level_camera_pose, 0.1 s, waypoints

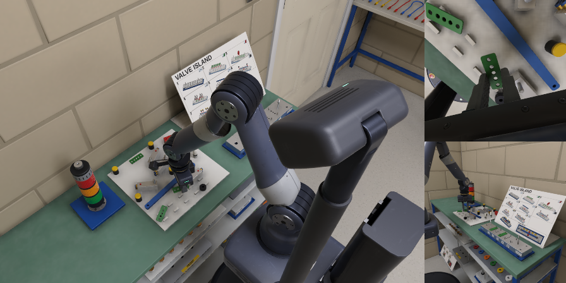R -103 1043 683, 1 100 1, -40 -1 92, 21. Base. Camera 1904, 0 76 65, 100 0 0
R474761421501600501460499592021 B500500500

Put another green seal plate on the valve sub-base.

R487747434501600501481499598000 B500501500
